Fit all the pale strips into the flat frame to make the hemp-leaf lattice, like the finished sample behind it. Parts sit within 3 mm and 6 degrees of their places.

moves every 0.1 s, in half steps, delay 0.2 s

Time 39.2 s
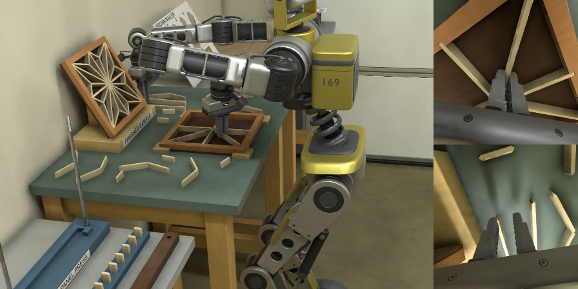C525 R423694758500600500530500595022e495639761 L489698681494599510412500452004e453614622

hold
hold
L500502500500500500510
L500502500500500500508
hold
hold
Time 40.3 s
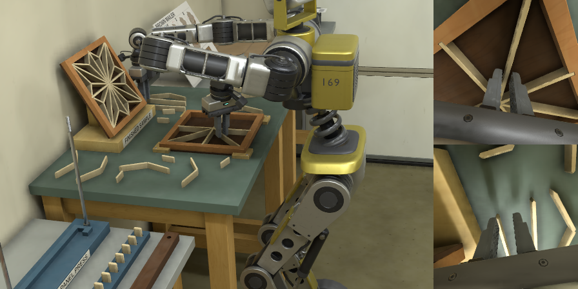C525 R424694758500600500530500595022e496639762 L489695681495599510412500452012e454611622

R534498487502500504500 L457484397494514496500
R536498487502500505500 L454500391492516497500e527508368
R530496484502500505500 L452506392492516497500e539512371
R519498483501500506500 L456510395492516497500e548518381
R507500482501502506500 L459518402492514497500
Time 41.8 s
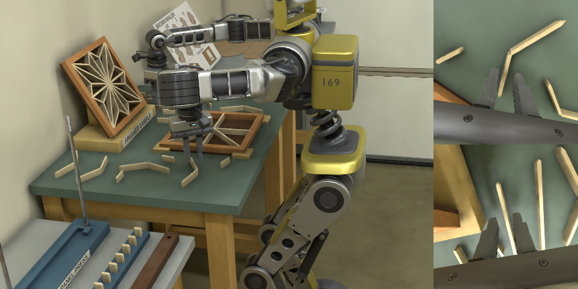C525 R434694751491600503530500595022e507642774 L469694636500600500403500474021e469615568

R498522501 L503522497
R499520503 L502520499e497520497
R499514503 L498514501e498520495
R498508501 L497508499
L500504500
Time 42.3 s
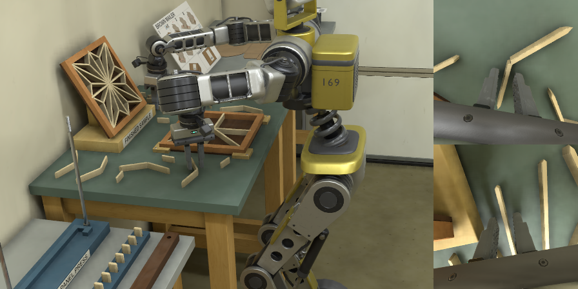C525 R434699751490599503530500595022e507644774 L470699635500600500403500474021e468619567

hold
hold
R500500500500500500478 L500500500500500500478
hold
hold
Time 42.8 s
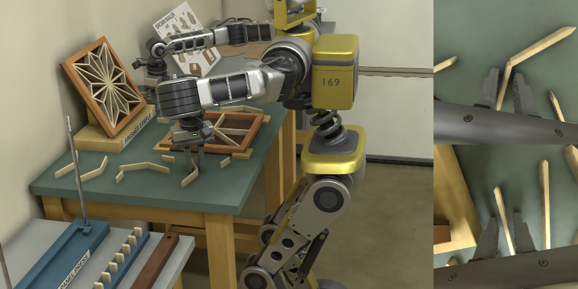C525 R433701751490599503530500595022e507644773 L470700635500600500403500474021e468620567

hold
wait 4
R500496500 L500496500
R500478500 L500478500
R500458500 L500460500
R500446500 L500448500
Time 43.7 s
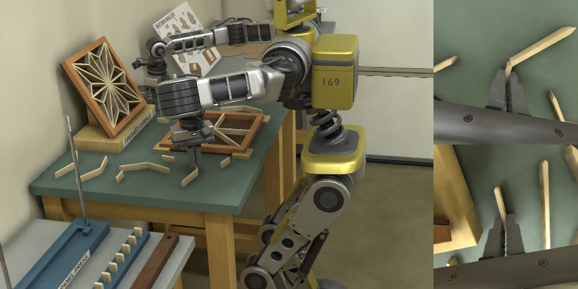C525 R433699751490599503530500595005e507644774 L470698634500600500403500474004e469620566

R500446500 L500446500
R500466500 L500466500
hold
R500500500
L500500500
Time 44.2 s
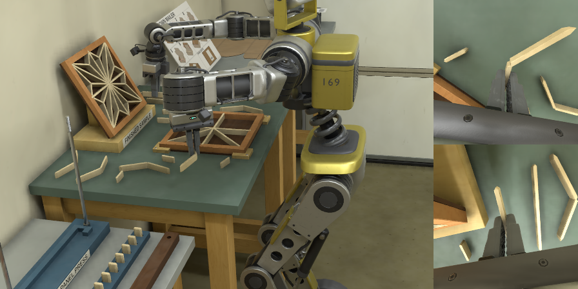C525 R433688751490599503530500595005e506639774 L470688634500600500403500474004e471616564

R503500497500502500500
R519500483500510500500
R539500465501524502500
R562500442501540502500
R581500425501550502500
R590502417501554502500
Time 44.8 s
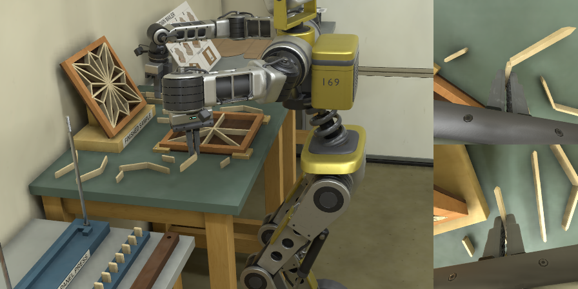C525 R437688747490599505539500592005e508640776 L470688634500600500403500474004e471616564

R593502418500556500500e499506498
R587504420502554499500
R578510429502550499500
R554516450502536499500
R531518471500520500500e491506491
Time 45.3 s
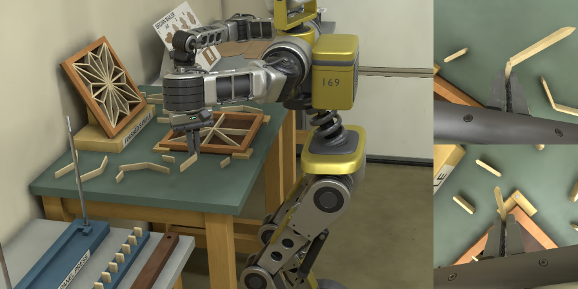C525 R461689726491599511578500563005e510642776 L470688634500600500403500474004e471616564

R514512487e497496497
hold
hold
hold
R499506498
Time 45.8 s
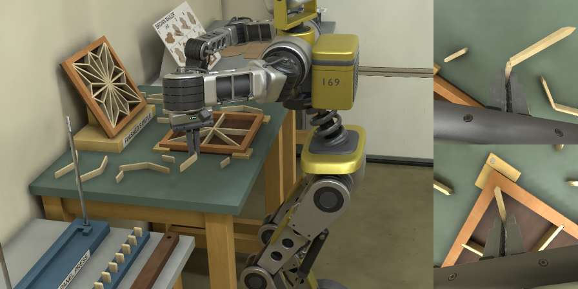C525 R469692718493599513588500548005e508644774 L470688634500600500403500474004e471616564

R499510498
R500510500
R502508499500502500500
R502506495
R505504491
R504502494499500498500
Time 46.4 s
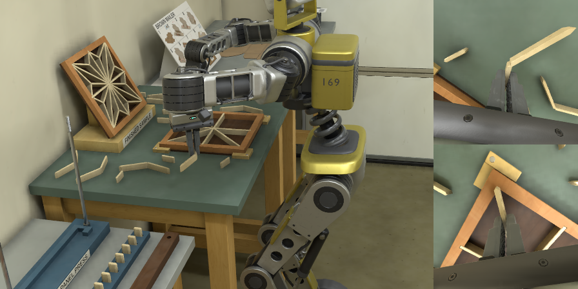C525 R469694718493599513588500547005e508645774 L470688634500600500403500474004e471616564

R501504497497500497500
R498504496495498498500
R498504496495496498500
R501504497497500499500
R504504500497504499500
